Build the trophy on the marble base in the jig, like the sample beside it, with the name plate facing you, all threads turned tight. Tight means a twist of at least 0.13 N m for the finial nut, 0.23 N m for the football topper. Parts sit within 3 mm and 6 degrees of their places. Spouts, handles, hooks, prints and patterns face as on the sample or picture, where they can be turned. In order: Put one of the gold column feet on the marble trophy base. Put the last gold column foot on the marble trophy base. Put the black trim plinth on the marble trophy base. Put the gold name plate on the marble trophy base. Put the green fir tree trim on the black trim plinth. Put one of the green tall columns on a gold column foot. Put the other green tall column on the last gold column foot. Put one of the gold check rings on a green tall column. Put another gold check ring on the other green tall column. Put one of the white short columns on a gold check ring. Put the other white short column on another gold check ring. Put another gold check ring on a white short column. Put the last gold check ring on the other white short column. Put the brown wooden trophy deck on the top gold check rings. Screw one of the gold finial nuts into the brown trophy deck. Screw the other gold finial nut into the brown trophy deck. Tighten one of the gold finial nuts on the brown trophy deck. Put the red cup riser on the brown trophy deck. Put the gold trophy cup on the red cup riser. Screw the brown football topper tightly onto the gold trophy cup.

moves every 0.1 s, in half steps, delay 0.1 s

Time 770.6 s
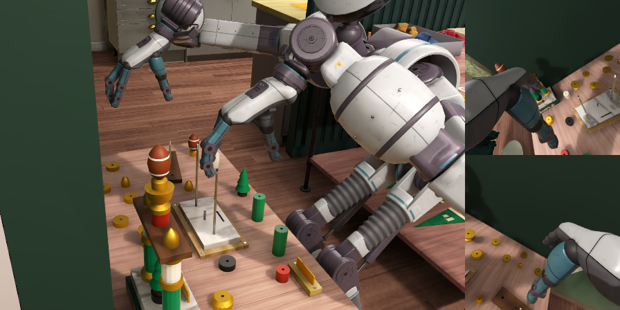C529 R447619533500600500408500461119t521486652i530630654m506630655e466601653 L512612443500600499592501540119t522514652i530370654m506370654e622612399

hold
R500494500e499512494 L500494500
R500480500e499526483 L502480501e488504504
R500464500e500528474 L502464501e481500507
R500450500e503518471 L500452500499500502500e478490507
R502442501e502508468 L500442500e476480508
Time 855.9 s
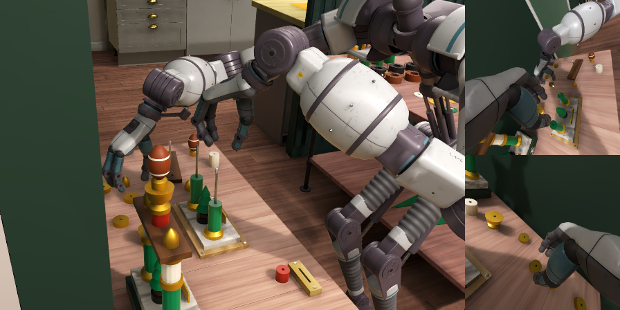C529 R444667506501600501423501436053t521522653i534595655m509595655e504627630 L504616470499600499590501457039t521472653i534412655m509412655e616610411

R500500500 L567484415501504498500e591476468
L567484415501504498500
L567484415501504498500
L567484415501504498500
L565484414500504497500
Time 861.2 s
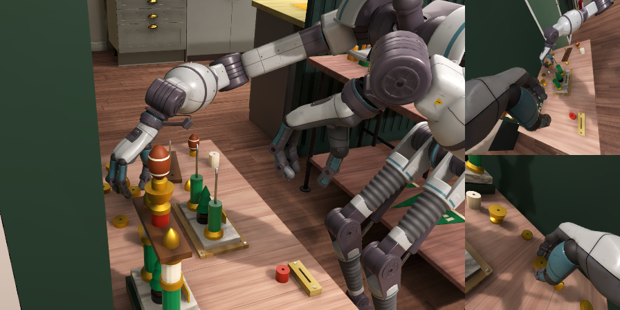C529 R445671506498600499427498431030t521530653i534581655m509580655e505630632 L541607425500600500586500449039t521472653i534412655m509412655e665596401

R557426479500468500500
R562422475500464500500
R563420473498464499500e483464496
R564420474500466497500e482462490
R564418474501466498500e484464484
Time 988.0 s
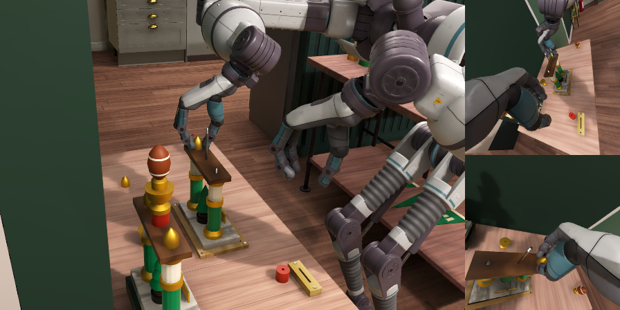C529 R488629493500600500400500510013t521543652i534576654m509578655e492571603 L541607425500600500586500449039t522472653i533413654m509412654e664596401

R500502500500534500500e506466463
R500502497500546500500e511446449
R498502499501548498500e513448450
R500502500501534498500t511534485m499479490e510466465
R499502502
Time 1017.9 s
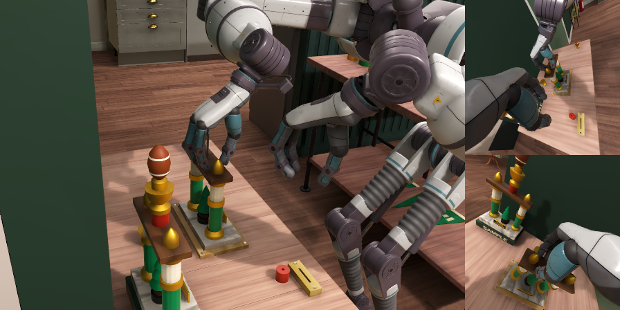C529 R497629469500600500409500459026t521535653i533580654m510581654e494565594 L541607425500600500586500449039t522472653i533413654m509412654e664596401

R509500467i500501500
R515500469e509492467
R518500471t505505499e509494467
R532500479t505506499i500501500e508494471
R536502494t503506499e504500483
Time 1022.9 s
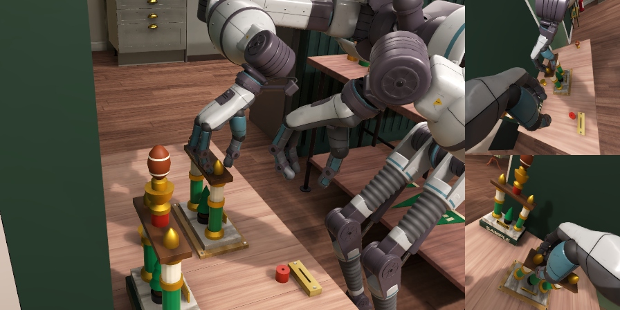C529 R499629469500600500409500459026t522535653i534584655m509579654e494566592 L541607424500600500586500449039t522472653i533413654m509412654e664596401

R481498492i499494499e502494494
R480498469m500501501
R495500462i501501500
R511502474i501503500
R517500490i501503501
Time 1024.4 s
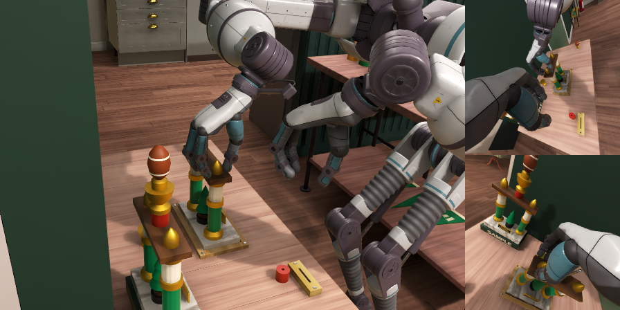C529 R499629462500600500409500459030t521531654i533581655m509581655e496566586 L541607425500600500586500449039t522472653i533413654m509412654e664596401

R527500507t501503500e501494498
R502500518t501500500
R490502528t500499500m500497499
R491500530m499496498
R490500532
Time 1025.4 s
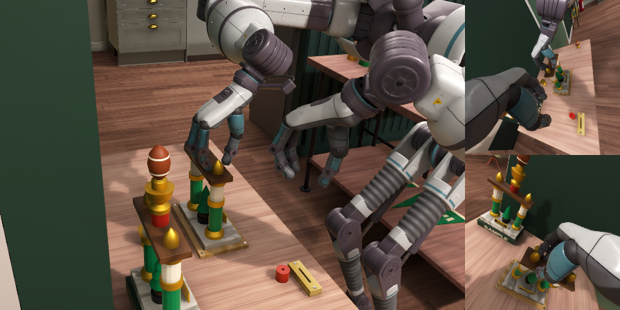C529 R498629471500600500409500459026t521535653i533582655m509581654e494565594 L541607425500600500586500449039t522472653i533413654m509412654e665596401

R489502463i500499500
R505500465i501501501
R512498469
R513500470t504503500i500501500e507498469
R528500478t504506500e508492471
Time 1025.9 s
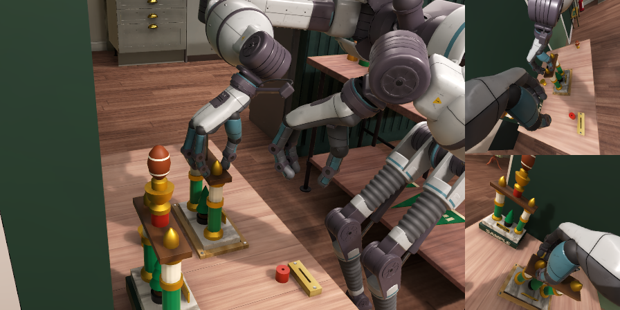C529 R498629463500600500409500459031t519530654i534581655m509581655e495566588 L541607425500600500586500449039t522472653i533413654m509412654e664596401

R538502488t504507499
R527498504t502503499
R502500521t499500500
R491500530m500497499
R490500532m500496498
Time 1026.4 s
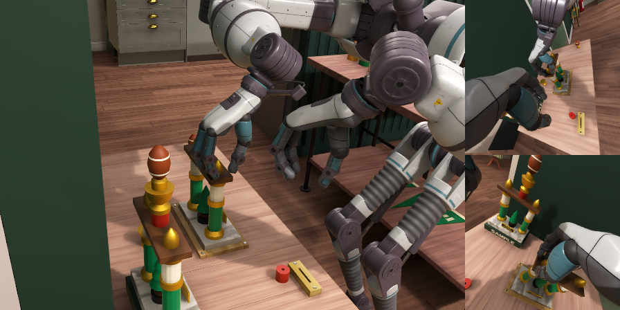C529 R502629463500600500409500459027t522536653i533581654m509585656e496565585 L541607424500600500586500449039t522472653i533413654m509412654e665596401

R489500529t500499500m500495498
R486500527
R486500527m500499500e495494528
R487500525i499495500m500501501
R482500502i499495499
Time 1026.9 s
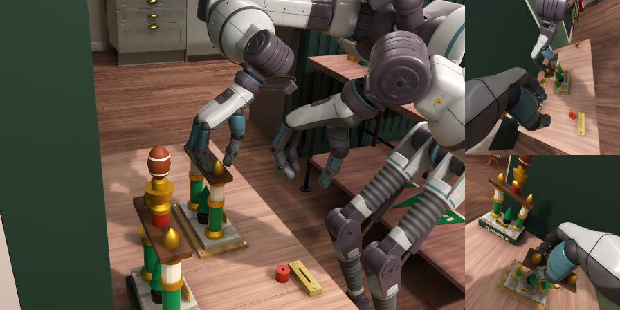C529 R499629470500600500409500459027t522535653i534584655m509580654e494565593 L541607424500600500586500449039t522472653i533413654m509412654e665596401

R478500475i500496499
R488500462i500499500
R505500465i500501500
R512500469i500502500
R513500470t504504500e509492467
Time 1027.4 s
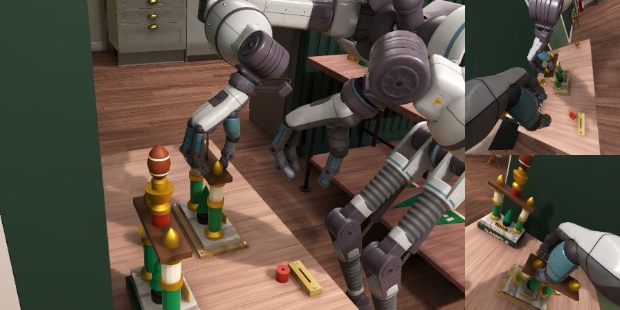C529 R497629465500600500409500459030t518530654i533580654m509581655e495566590 L541607425500600500586500449039t522472653i533413654m509412654e664596401

R526500477t504506499e508492471
R537500489t503507499
R525502506t501504499
R502500518t499500500
R492500529m500497499
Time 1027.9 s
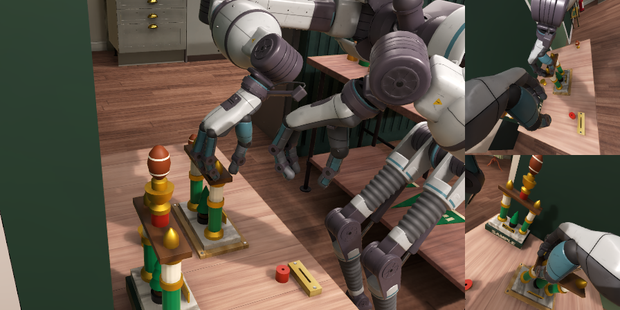C529 R503629462500600500409500459026t523536653i533581654m509584656e496565584 L541607424500600500586500449039t522472653i533413654m509412654e664596401

R493500531
R490500532m500496498
R486500527m500496498e495492528
R486500527i500497500m500499500e495494528
R487500525i499495499e497494522
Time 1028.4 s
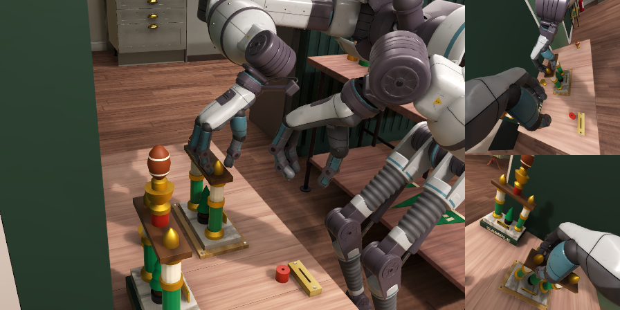C529 R500629469500600500409500459027t522535653i534585655m509580654e494565592 L541607424500600500586500449039t522472653i533413654m509412654e665596401

R482502502i499495499m500501500e500502500
R477498474m500501500
R488500462i500499500
R505500465i501501500
R512500469t502501500
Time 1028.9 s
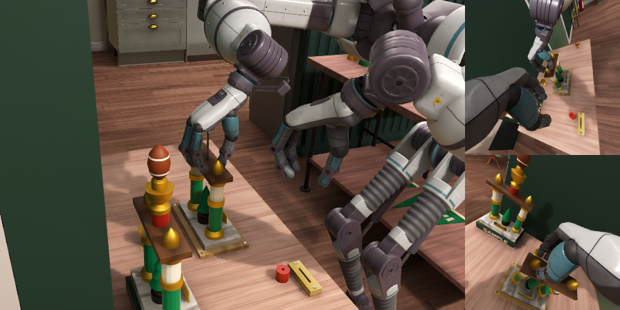C529 R496629466500600500409500459028t518532653i533580654m509581654e495565591 L541607425500600500586500449039t522472653i533413654m509412654e664596401

R513500470t505504500
R526500477t505505499
R538502488t504507499e505492482
R527502504t501503499
R503498519t499500500
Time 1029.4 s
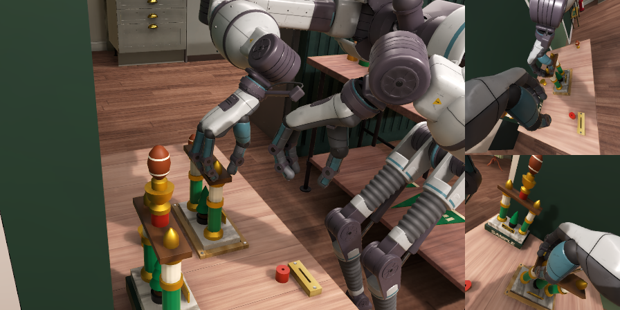C529 R503629461500600500409500459026t523536653i534581654m509583655e496565584 L541607424500600500586500449039t522472653i533413654m509412654e664596401

R491500530m500497499
R491500533m499496499
R488500531m499495499
R486500527m499495499
R486500527i499497500m500499500
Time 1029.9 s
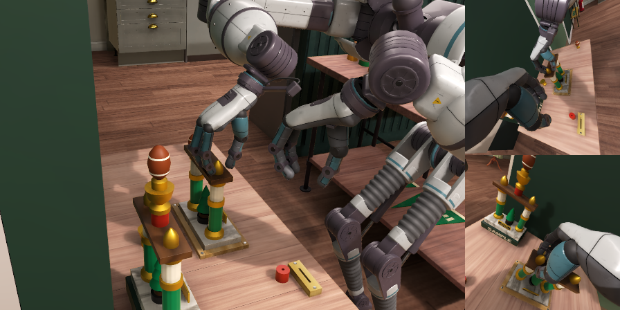C529 R501629467500600499409500459027t522535653i535584655m509581654e495565590 L541607425500600500586500449039t522472653i533413654m509412654e664596401

R487500525m500501500
R482498502i498495499e499496504
R478500475e505492479
R489500463e507498466
R507500469i500501500e506500470
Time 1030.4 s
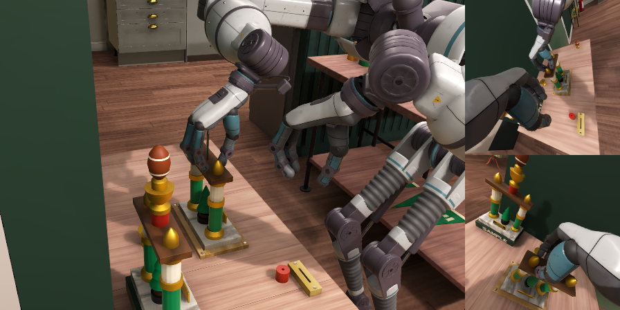C529 R496629468500600500409500459025t521535653i533580654m509581654e494565593 L541607425500600500586500449039t522472653i533413654m509412654e664596401

R518502485
R517498497499494502500t504502500
R510502502500460500500t504503500
R503500502500422500500t502502500i501500500e486510568
R498500503498408499500t500501500e488498577
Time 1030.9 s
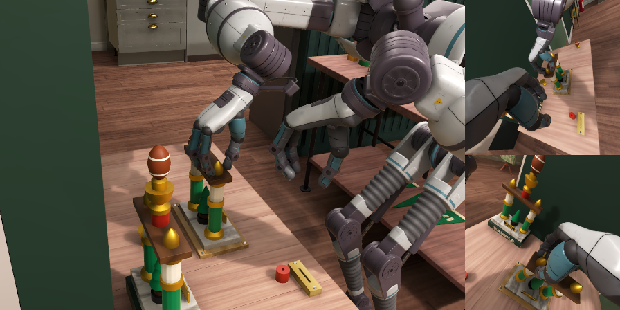C529 R500629465500600501418500443026t522535653i533581654m509581654e494566591 L541607424500600500586500449039t522472653i533413654m509412654e665596401

R498498503498412499500t499500500e492498560
R499498502498420499500
R500502500498448499500e496512527
R499504504497478498500
hold
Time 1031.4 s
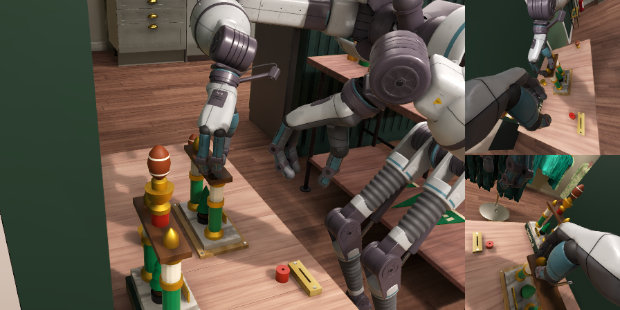C529 R499629465499600500467500406026t521535653i534581654m509581654e492567604 L541607425500600500586500449039t522472653i533413654m509412654e665596401

hold
hold
Rt500498500
Rt500500501i500501500m501499500
Rt500504500m501496500
hold
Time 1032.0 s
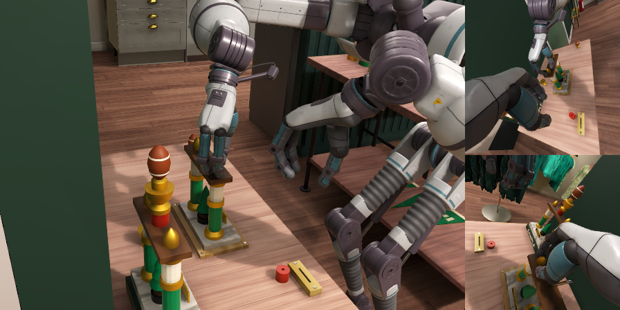C529 R499629466500600500468500405025t521536653i534582654m509581654e492567605 L541607425500600500586500449039t522472653i533413654m509412654e664596401

R500502500t500505500m500495500
Rt500504500i500501500m499500500
Rt500504500
Rt500505500
Rt500505500
Rt500506500
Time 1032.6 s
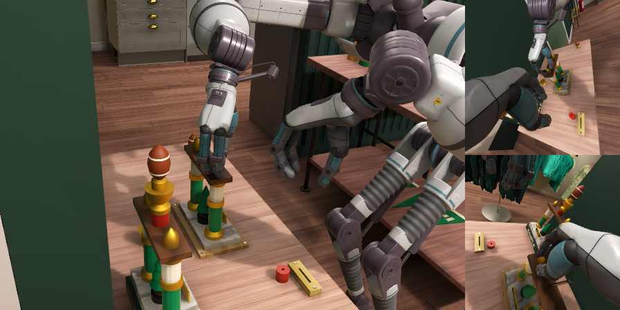C529 R500629466500600500468500405020t521541654i534583654m509579655e492567605 L541607425500600500586500449039t522472653i533413654m509412654e664596401

Rt501512496i499495499m500494498
Rt503525490i498488497m500487495
Rt505537482i497483494m499481491
R500502497500504500500i498484495
R501502498500532500500i498483495e499532487
R502502497500562500500t504535484m500483493e500560473
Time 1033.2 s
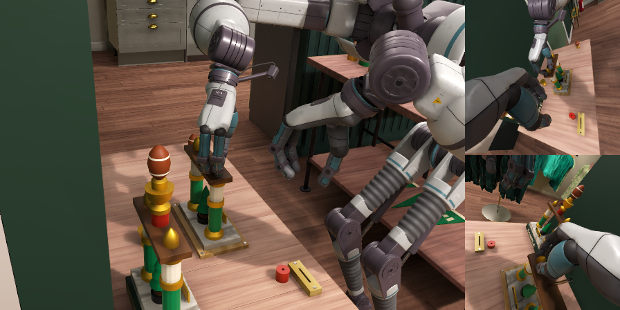C529 R499629466500600500467500406013t522545653i533581654m508576654e492567605 L541607425500600500586500449039t522472653i533413654m509412654e664596401

R501500496499556502500m500486494
R501500496500528503500
R501500496
hold
hold
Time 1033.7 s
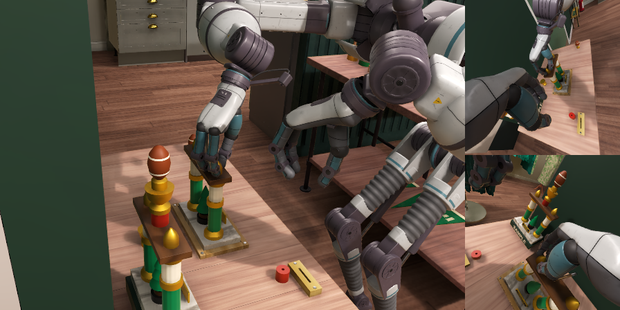C529 R500629466499600500439499421012t520546652i535580654m508575653e492574601 L541607425500600500586500449039t522472653i533413654m509412654e664596401

R500500497501512498500
R501500498501528498500
R501500498500542500500
R501500498500550500500
R501500498500538500500
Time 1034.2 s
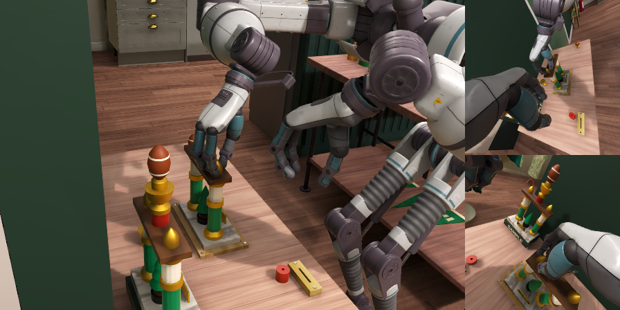C529 R500629466500600500427500432012t520546652i535580654m508575653e493574598 L541607425500600500586500449039t522472653i533413654m509412654e664596401

hold
hold
R498500499500516500500
R501500498500532500500
R501502498501546498500t507534485i496482494e510494454
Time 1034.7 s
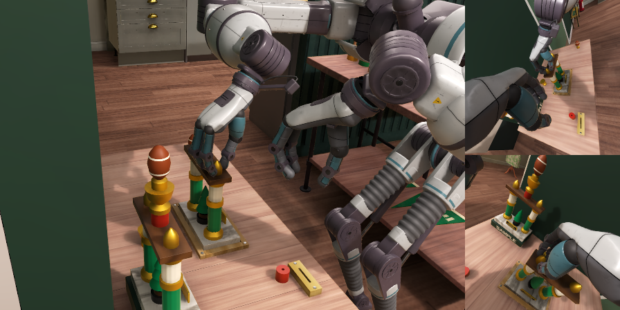C529 R500629466500600499415499448012t520546652i535580654m508575653e494574593 L541607425500600500586500449039t522472653i533413654m509412654e664596401

R501502498501548498500
R501500498502534501500
hold
hold
R497500500
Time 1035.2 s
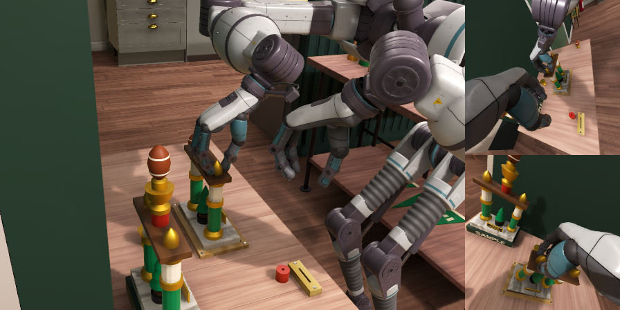C529 R501629466499600500403499476012t521546652i535580654m508575653e496573584 L541607425500600500586500449039t522472653i533413654m509412654e664596401

R497500500501502498500
R500500500501516498500
R501500498500532500500
R501502498500544500500e514490456
R501502498500546500500e517466451
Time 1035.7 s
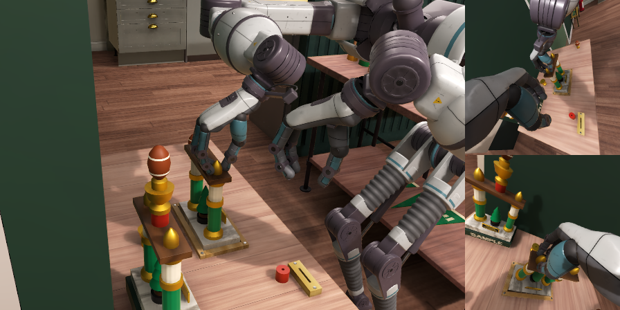C529 R501629466500600500401500486012t521546653i535580654m508575653e497574581 L541607425500600500586500449039t522472653i533413654m509412654e665596401

R501500498500532500500
R500500500
hold
hold
R498502499501538498500e518452464
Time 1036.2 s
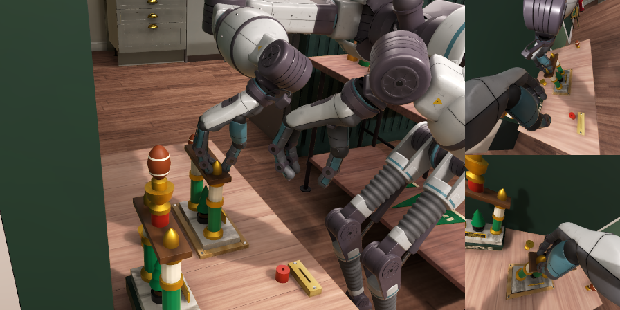C529 R501629466499600500400499508011t520546652i535581654m508575654e499570575 L541607425500600500586500449039t522472653i533413654m509412654e664596401

R500502497501568498500t507534484i496481493e535422432
R501500496502558501500e532436444
hold
R499500502
Rt510533485i495479493m500488495
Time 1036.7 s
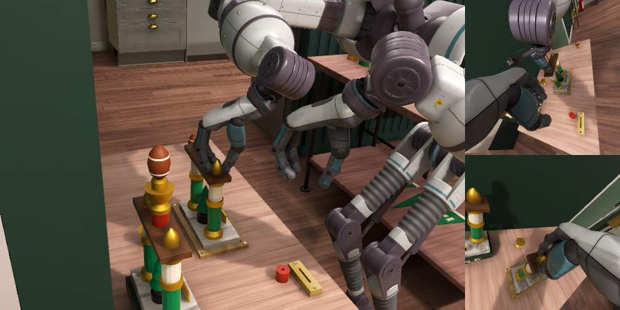C529 R501629465499600500409499540010t519547652i535581654m508574653e504559565 L541607424500600500586500449039t522472653i533413654m509412654e664596401

hold
Rt509529488i496482494m500491496
Rt503512496i499492498m500497499
R497498500t499500500i501499500m500501500e501486498
R496498499t499499500i501500500m500502500e506474499
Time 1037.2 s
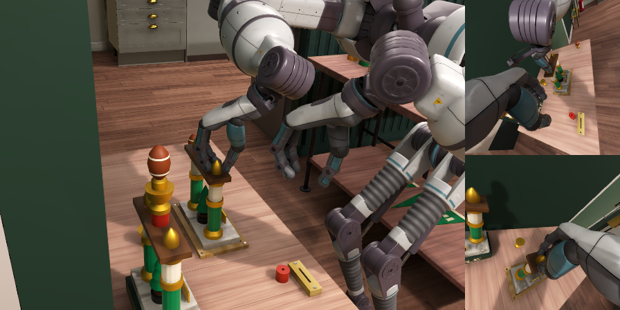C529 R501629466500600500408499540010t520546652i534582654m508572653e504559565 L541607425500600500586500449039t522472653i533413654m509412654e664596401

R494498498m500502500e507472497
R491500499t500501499i500501499m500503500e503482502
R490500498498498499500t501500499i500503499m500504500
R490498498498468499500t501499499i500504500m500505500
R494500498500428500500i500502501
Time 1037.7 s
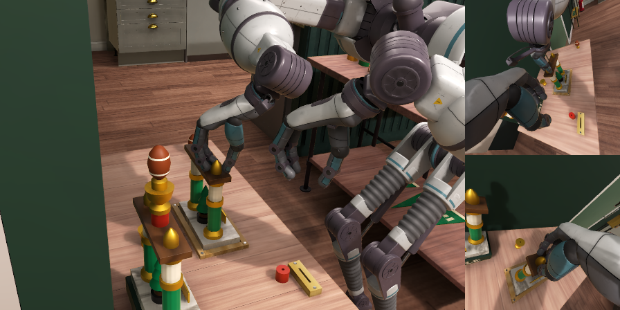C529 R500629465500600500408500540018t517541653i535583654m508575653e505554565 L541607425500600500586500449039t522472653i533413654m509412654e664596401

R498500503500402500500t503502499
R499500504498396499500i500498500m500500501
R498500503498396499500t501504498i500497499m500499500e466510608
R499500502498398499500t500505499i500497500
R503500500497428500500t500505499i500497500
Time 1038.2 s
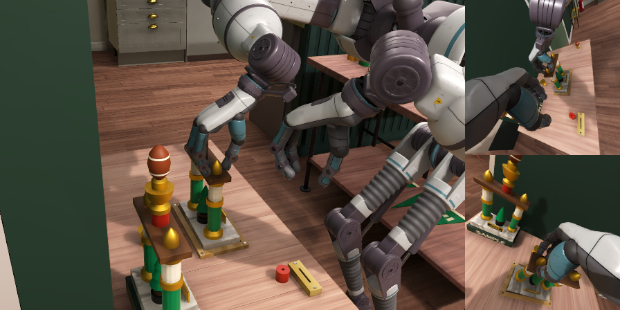C529 R499629465500600501406500465023t520539652i535584654m508579653e498554585 L541607425500600500586500449039t522472653i533413654m509412654e664596401

R506504499496466499500i500497500e491510538
Rt499505499
hold
R501500498
Rm500499500
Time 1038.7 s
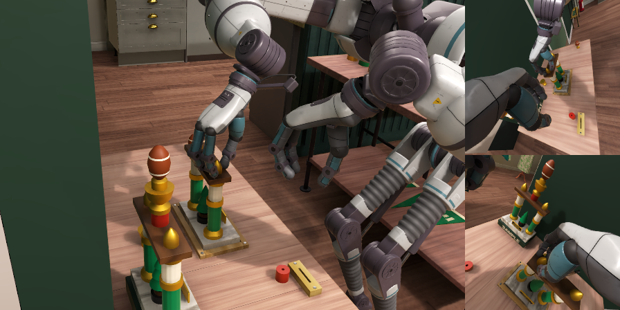C529 R500629465500600500422500437019t519541652i535580654m508579653e495555595 L541607425500600500586500449039t522472653i533413654m509412654e664596401

Rt503498501i498500501m502503502
Rt503496501i498497500
Ri499496500
Ri500495500m500501500
Ri500496500
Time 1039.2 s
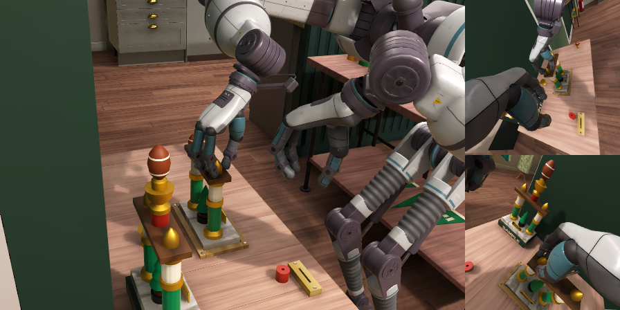C529 R500629465500600500422500437022t521538653i534578654m509581655e495555595 L541607425500600500586500449039t522472653i533413654m509412654e664596401

Rt500499500i500495500
Rt501509498i499495498m500494498
Rt502523493i498489496m499487495
Rt504534486i497484493m499482492
Rm499484493
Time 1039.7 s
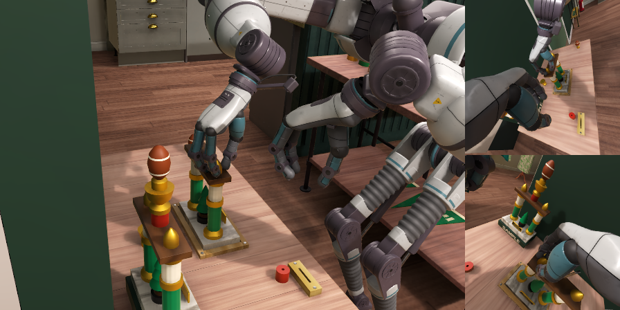C529 R500629465500600500422500437015t522541652i534574654m509579654e495556594 L541607425500600500586500449039t522472653i533413654m509412654e664596401

R499500502500502500500t502524491i498487496m499487495
R499500502500516500500t501524491m499486495
R500500500500534500500t501527489i497486495m500484494
R500500500500530500500t502531487i496485493m500482492
R499500502502514501500i496485494
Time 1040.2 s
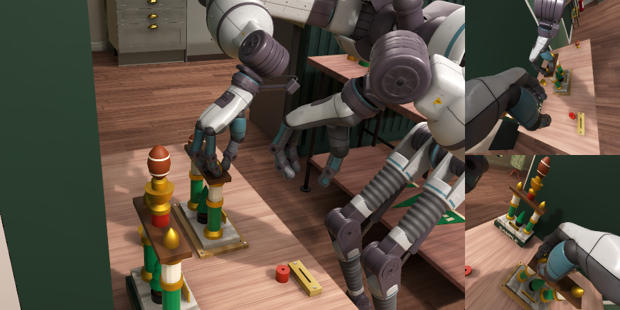C529 R500629465500600499416500446012t522543651i535572654m508579654e496556592 L541607425500600500586500449039t522472653i533413654m509412654e664596401

Rt504527489i497488495m499483493
Rt505531487i497486495m499482492
R498500503500502500500
R499500502500514500500i497486494
R500502500500528500500e508494471
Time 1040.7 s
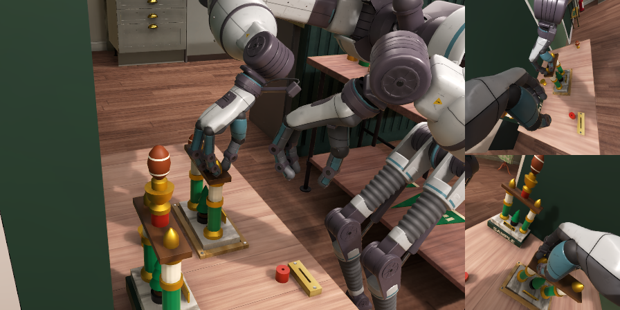C529 R501629465500600500413499451012t521544652i534572654m509580654e496555590 L541607424500600500586500449039t522472653i533413654m509412654e664596401

R500502500500528500500
R499500502500518500500
R498500503501510498500
Ri497488495m499480491
hold
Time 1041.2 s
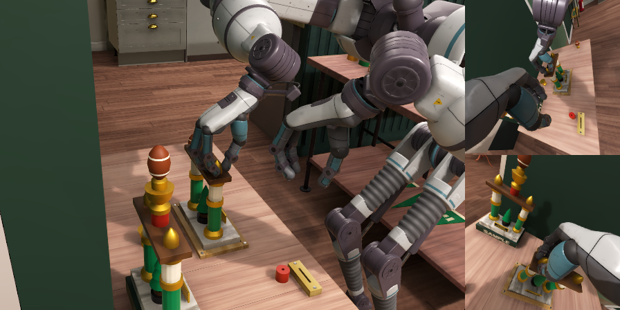C529 R501629465500600500406500467011t519544651i534570653m509580654e497555585 L541607424500600500586500449039t522472653i533413654m509412654e664596401

hold
Rt505519493i498493497m499487495
R498498503t501503499i500499499m500498499
R495498504t500499500i500501500m500501500
R492498504
R492498504t500500499i500501500
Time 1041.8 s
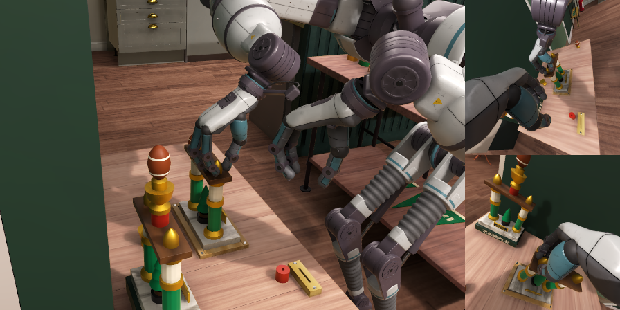C529 R501629465500600500406500467015t519542652i534572653m509582654e498555585 L541607425500600500586500449039t522472653i533413654m509412654e664596401

R492500504500494500500m500501500
R494500505500462500500t500499500i500502500m500503500e490498542
R497500505499432502500m500502500e485504567
R498500506499444502500m500501500
R504504505498474499500t500501499i499500499m500498500
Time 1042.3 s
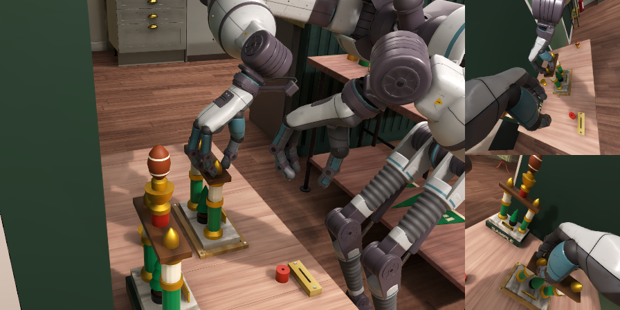C529 R499629465500600500416500446022t519538652i535575654m509584654e496554592 L541607424500600500586500449039t522472653i533413654m509412654e665596401

Rm500497500
R503502500
Ri499497499
R500500503500500500500
Rt502496502i499504501m500498500
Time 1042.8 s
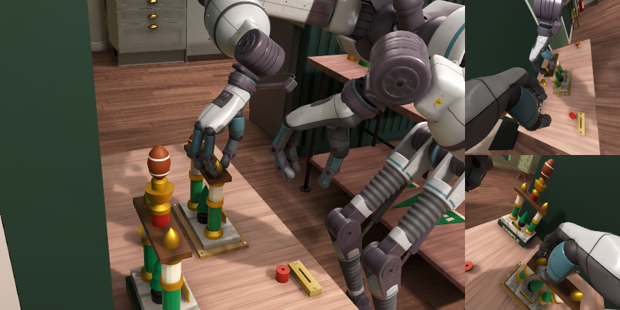C529 R500629466500600500422500437020t519538651i534577653m509581654e495556595 L541607424500600500586500449039t522472653i533413654m509412654e664596401

Rt502500502m500495500
Ri500503501
Rt501504501i500502501m499500500
R500502500t501504500m500501499
Rt501505500m500501500
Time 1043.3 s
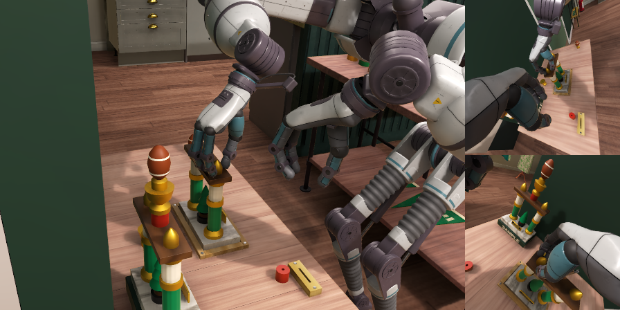C529 R500629466500600500422500437021t521538653i533581655m509578655e495556595 L541607425500600500586500449039t522472653i533413654m509412654e664596401

Rt501505500
Rt501506498i500496499m500497499
Rt502520493i499489497m499490496
Rt504532487i498483495m499484493
R498502499500504500500t505536484i498483494m499483492
R500502497500520500500i498483494
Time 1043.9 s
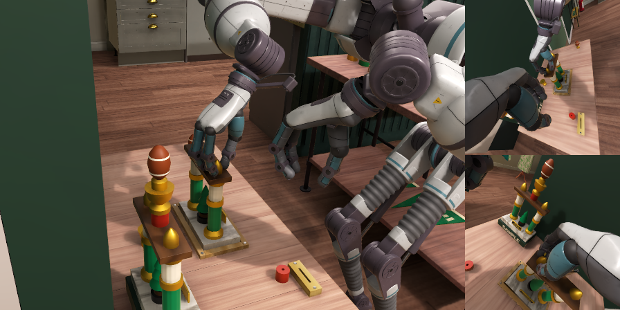C529 R500629466500600500422500437015t521543653i533579654m508577654e495556595 L541607425500600500586500449039t522472653i533413654m509412654e664596401

R500500497499534502500m499484493
R500500497500528503500
hold
hold
hold
